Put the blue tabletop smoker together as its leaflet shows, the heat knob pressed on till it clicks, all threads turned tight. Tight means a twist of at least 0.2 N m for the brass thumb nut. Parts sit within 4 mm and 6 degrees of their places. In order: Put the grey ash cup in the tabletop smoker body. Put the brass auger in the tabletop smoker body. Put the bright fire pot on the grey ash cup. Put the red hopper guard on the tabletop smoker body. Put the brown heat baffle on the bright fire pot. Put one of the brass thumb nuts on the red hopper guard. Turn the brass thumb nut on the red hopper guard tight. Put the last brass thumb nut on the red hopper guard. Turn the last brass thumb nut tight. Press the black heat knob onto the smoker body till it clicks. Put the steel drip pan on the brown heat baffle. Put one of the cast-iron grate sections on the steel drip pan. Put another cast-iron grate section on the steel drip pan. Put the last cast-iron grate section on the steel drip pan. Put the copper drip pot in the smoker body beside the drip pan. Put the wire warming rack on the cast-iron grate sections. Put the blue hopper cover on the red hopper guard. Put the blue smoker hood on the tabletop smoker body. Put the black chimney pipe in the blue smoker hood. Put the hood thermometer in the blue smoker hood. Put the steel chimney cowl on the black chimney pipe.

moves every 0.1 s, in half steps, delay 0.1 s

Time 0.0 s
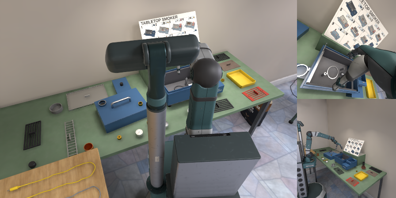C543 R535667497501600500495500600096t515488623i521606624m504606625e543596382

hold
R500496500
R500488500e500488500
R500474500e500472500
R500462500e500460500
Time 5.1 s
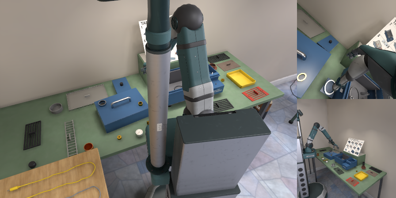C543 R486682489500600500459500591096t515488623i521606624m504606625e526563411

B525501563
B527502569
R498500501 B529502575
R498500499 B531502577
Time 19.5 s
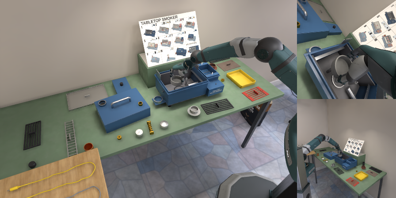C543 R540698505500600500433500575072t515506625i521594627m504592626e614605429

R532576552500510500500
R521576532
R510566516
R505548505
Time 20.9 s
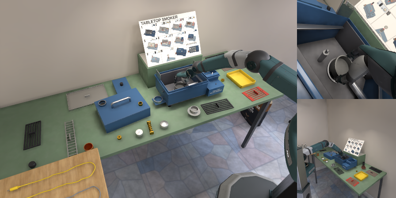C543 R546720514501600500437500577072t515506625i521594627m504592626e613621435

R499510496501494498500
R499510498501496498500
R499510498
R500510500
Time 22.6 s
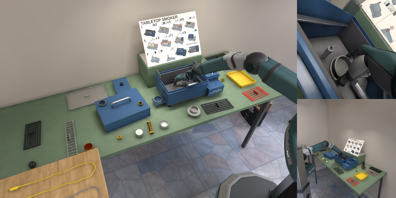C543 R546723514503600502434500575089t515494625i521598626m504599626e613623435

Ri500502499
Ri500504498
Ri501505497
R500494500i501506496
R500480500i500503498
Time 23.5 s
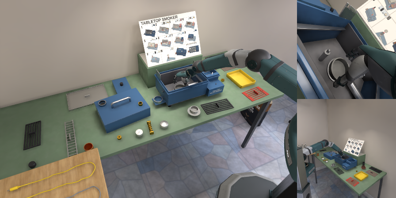C543 R546717514503600502434500575090t515495625i521600625m504599626e613619435

R500498500
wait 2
Rm500499500
Rt500499500i498502500m500484497
Rt500496499i496505499m500459483
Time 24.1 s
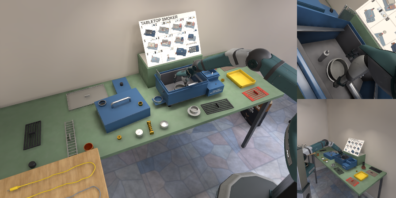C543 R546717514503600502434500575089t515495625i521599626m504599626e614618435

Rt500494498i495506498m501452464
Ri496504498m502463454
Rt500496499m502483466
Rm501495483
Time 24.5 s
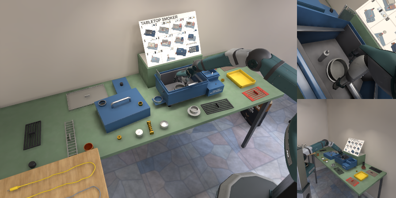C543 R546717514503600502434500575072t515490623i516604624m505549592e614618435

hold
Rm500500498
Rm500500499
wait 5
R494476493500498500500t500504501i500494502
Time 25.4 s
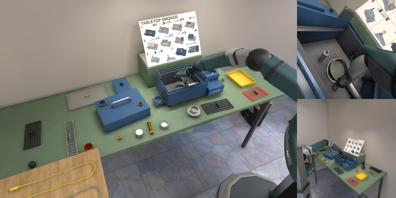C543 R546717514503600502434500575072t515487623i515605623m506544574e614618435

R490450484502494499500t500512501i500481502
R485428475503490497500t500511501
R479418468503488497500t500513500i500487500
R471418458505484497500t500512500i500489500
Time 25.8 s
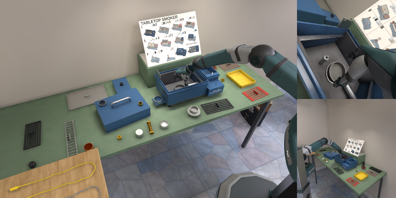C543 R544707511504600504431500572054t515497624i515590626m506544574e614611432

R463426444507480496500t500513500i500490500
R453450430509474494500t500513500i500495500
R446476419511470493500t500505500i500496500
R443500416513468495500t500503500
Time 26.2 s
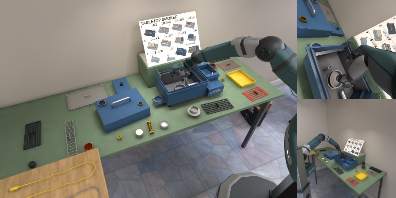C543 R537692499505599510420498561035t515511624i516579625m506544574e613598424

R443514414513466495500t500502500
R443526414513468495500t500503500i500496500
R443532414511468495500t501511499i501488498m500500497
R444536413513468495500t500503500i500497500m500500499
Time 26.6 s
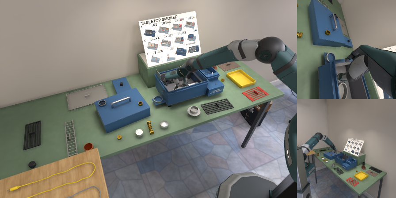C543 R525694482505597522408496539030t515515624i516576626m506544574e608596416

R444536413514468496500t500499500i499504500m500500501
R444536413514468496500m500500502
R444536413514468496500
R444538413514468498500
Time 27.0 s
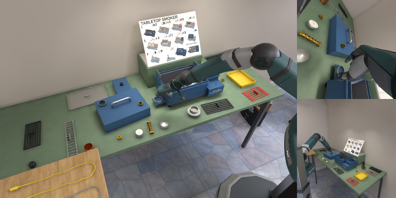C543 R513702464502595533401497515027t515518624i515575625m506544574e601599409

R444538413514470498500
R445540415514470498500
R448542420514472498500
R458550432510476499500
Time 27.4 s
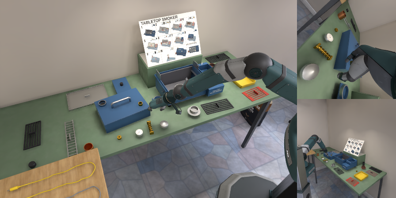C543 R501710446495590542400499491028t515517624i515577625m506544574e594605402

R470556448508482500500
R482552470504490501500
R492542484
R498526492500498500500
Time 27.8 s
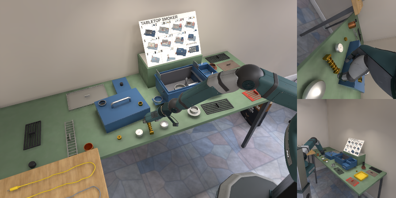C543 R494721435490588547402500478028t515517624i515577625m506544574e589614398

hold
hold
hold
R498512501501500502500
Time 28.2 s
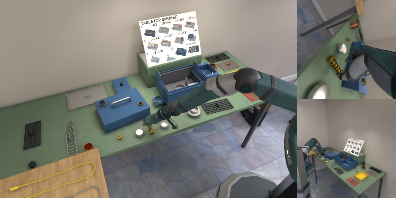C543 R494725434489588547403500477028t515517624i515577625m506544574e588617398

R496524501
R499530502
R500532500
R500526500
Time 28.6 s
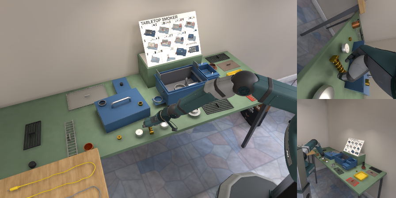C543 R494730435489587547403500477028t515517624i515577625m506544574e587620398

R500520500
R500510500
hold
hold
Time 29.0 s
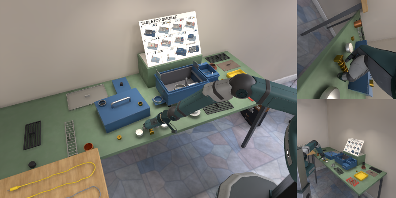C543 R494733435489587547403500477028t515517624i515577625m506544574e586624398

Rt500506500i500495500
hold
Ri500495500
Rt500504500i500495500
Rt500504500i500495500
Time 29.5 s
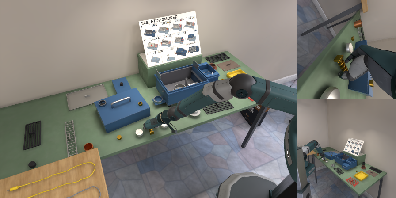C543 R494733435489587547403500477021t515522624i515572625m506544574e586624398

Ri500495500
Rt500504500i500495500
Rt500504500i500495500
Rt500504500i500495500
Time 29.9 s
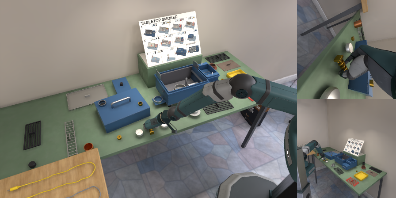C543 R494733435489587547403500477015t515526624i515567625m506544574e586624398

Rt499504500i500495500
Rt500499500i501495500
Rt500502499i500497499
Rt501507498i501493498m500500498
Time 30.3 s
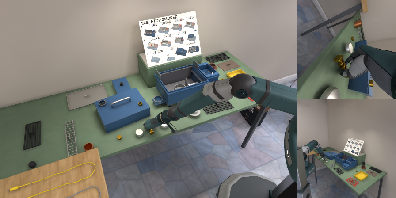C543 R494733435489587547403500477011t515528625i515563626m506544574e586624398

Rt501512497i501491497m500500497
hold
R499498502493506498500t501511497i502490497m500500497
R499498502484514496500m500500497
R499498504479520497500m500500497
R499498504477524498500i501490497m500500497
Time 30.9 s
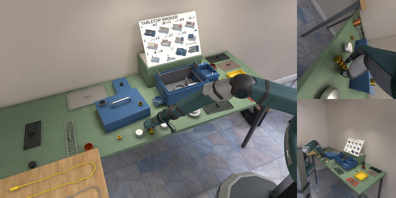C543 R493733435492590543402500482008t515529624i516562625m506544570e586624399

R499498504477526498500
R497498503477526500500m500500497
R497498505480526501500
R499500504480526501500m500500497
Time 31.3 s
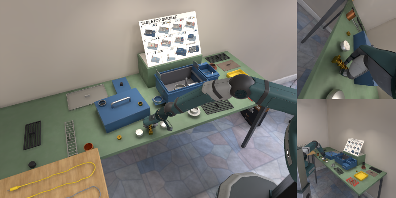C543 R493733435500596528400500501008t515529624i515562625m506544567e586626400

R501500504480526503500
R501500504480528503500t502510498m500500497
R501500504481526505500
R501500504483524505500
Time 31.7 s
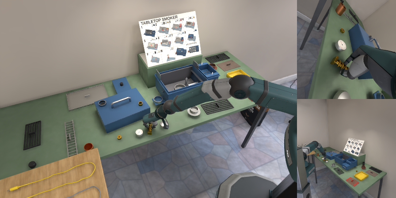C543 R493733435502599512402500521008t514530624i515562625m507544564e587627401

R501500504485522504500
R501502504488516503500
R501502502494508502500
hold
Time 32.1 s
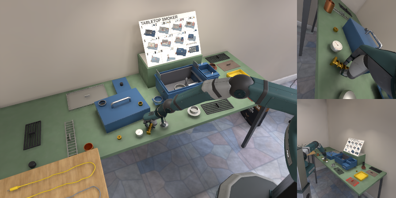C543 R493733435500600501407500536008t514530624i515561625m507544563e587627402

hold
Rt502508498i501493498m500501500
Rt501503499i500498499m500501500
Rt500499500i500501500m500499500
Rt500497500i500503500m500499500
Rt500495500i500504500
Rt500496500
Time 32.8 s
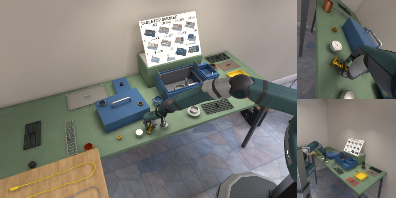C543 R493733435500600500407500537012t514527624i515564625m507544563e587627402

Rt500499500i500503500m500500501
Rt501500500m500500505
Ri500502500m500499508
Rm500500508
hold
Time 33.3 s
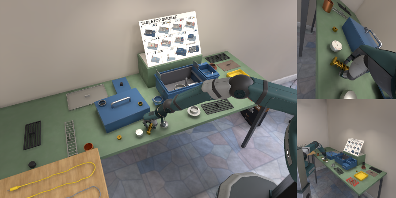C543 R493733435500600500407500537015t515525624i515568625m507543567e587627402

Rm500501503
Rm500500502
Rt500504500i500495500m500500502
hold
Rt500504500i500495500
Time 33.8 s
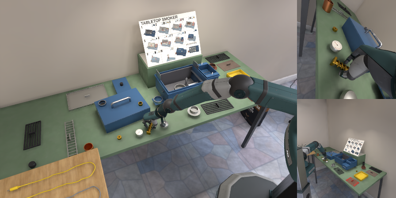C543 R493733435500600500407500537015t515526624i515568625m507543573e587627402

Rt500501500i500495500
Rt500499500i500495500
Rt500503499i500497499
Rt501510498i501492497m500500498
Rt502516496i502488495m500500497
R500494500t502516495i503486495
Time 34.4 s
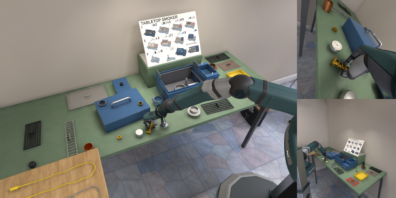C543 R493733435500600500407500537010t515528624i515562625m507544574e587627402

R505472503501502502500t501516495m500500497
R510448508t501515496m500500497
R528430520500504500500m500500497
R548426533499508498500i501486495m500500497
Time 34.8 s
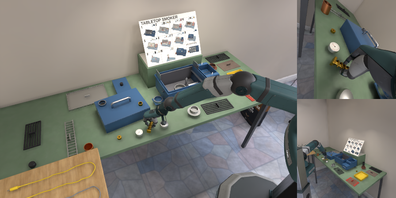C543 R494728436499600500407499538008t515530624i517561625m507544570e588622402

R563432546499512498500
R574440555500514500500m500500497
R578446560500514500500
R578448562499514498500m500500497
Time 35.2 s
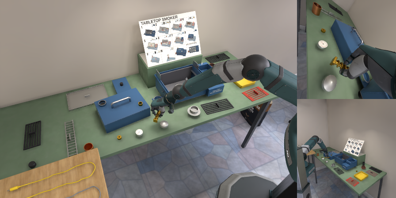C543 R507713445499600500411499545008t515530624i515561625m507544567e596605405

R579448564499516498500
R579450564499516498500
R577450567499516498500m500501499
R578452569499516498500
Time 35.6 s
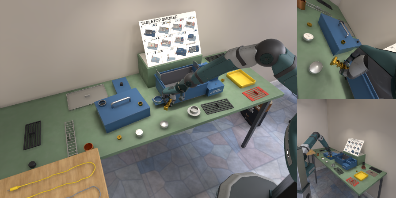C543 R523702458499600500416499555008t515530624i515561625m507544564e606592409

R579456573499518498500
R579462575500518500500
R578470577500518500500
R578476579499518498500
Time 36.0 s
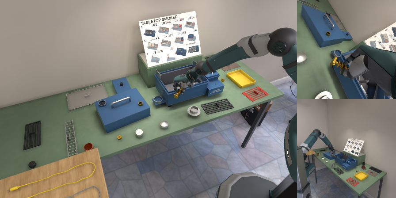C543 R539693473500600500424500565008t515530624i515561625m507545563e616585412

R579482581499518498500
R579486583500518500500
R577488583502518499500
R576488586500518500500
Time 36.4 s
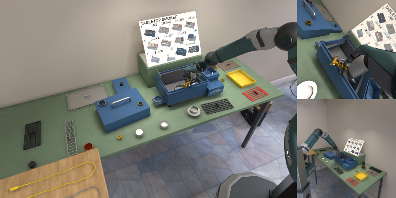C543 R556689490500600500434500575008t515530624i515561625m507545563e623583418

R574488586500518500500
R574488586500518500500
R572486587500518500500
R571486589500516500500
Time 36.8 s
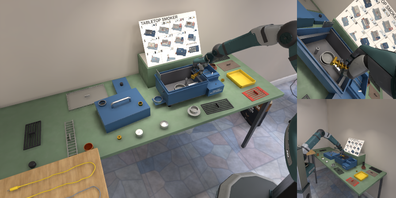C543 R571687508500600500445500584008t515530624i515561625m507545563e630585425

R569488590502516499500
R567492590502516499500
R563506585500514500500
R555524579500512500500
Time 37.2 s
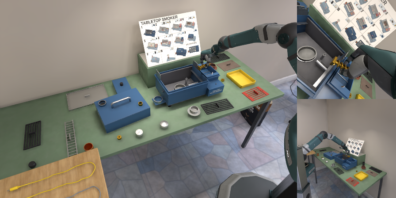C543 R585684527500600500456500590008t515530624i515561625m507545563e635591433

R539542556502508499500
R525554531502504499500
R512548513502502501500
R505534505
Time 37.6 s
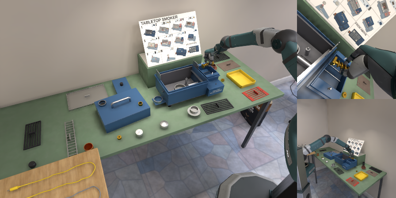C543 R593693540501600499462501592008t515530624i515561625m507545563e637601441

R502516501
R499504498500500500500
hold
R500498500
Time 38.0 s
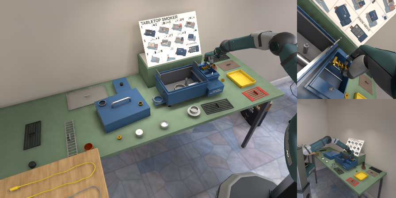C543 R594697540501600500463500593008t515530624i515561625m507545563e637604442

hold
R502500499499504502500
R500502500497508505500
R501502502498510507500
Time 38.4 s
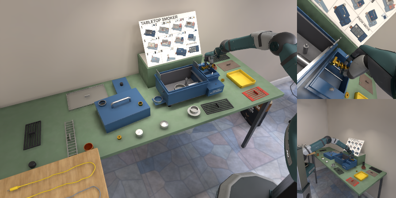C543 R594697540499600499464500593008t515530624i515561625m507545563e637604442

R502504501498510507500
R502508499495510505500
R500514500497508505500
R501524502
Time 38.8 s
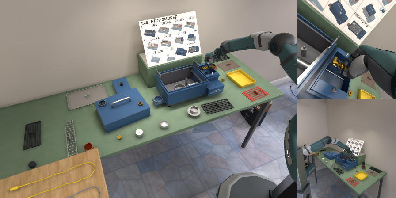C543 R594699541495600497471501596008t515530624i515561625m507545563e637605443

R500532500
R500530500
R500522500
hold
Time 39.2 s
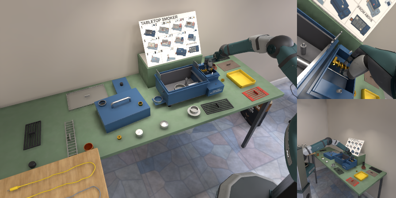C543 R594705541494600497472501596008t515530624i515561625m507545563e636608444

R500502500
hold
hold
R500504500498502501500
R499510498
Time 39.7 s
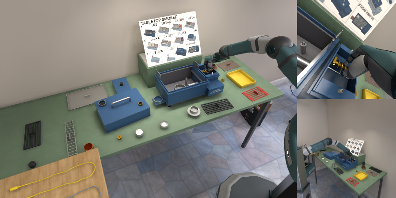C543 R594706541494600497472501596008t515530624i515561625m507545563e636609444

R501512498
R502510499
R500506500
hold
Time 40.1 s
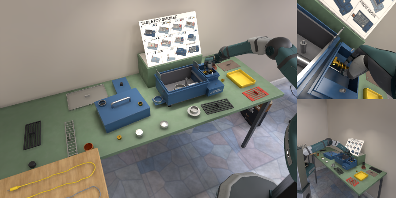C543 R594709541494600496473502596008t515530624i515561625m507545563e636611445

hold
hold
R500492500
R500486500
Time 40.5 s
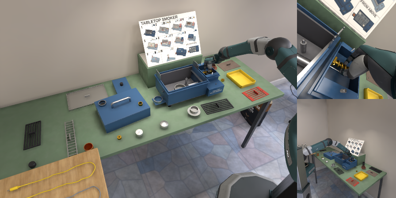C543 R594709541494600496473502596008t515530624i515561625m507545563e636611445

R500488500
hold
R500498500
hold
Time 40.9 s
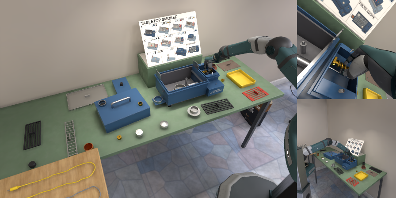C543 R594707541494600496473502596008t515530624i515561625m507545563e636610445

hold
R502500499502500501500
R502502499505500503500
R502506499
R500508500
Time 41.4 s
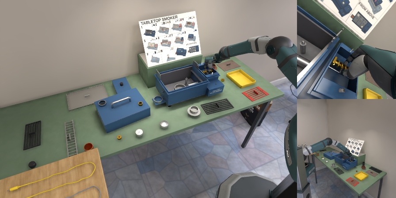C543 R594708541493600498473500596008t515530624i515561625m507545563e636610445

R500506500500500500500
hold
hold
R499494498
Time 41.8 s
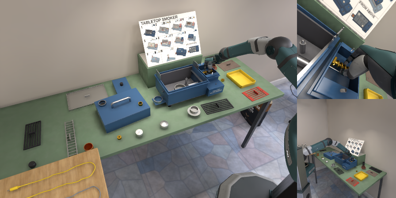C543 R594709541493600499473499596008t515530624i515561625m507545563e636610445

R500490500
hold
hold
hold
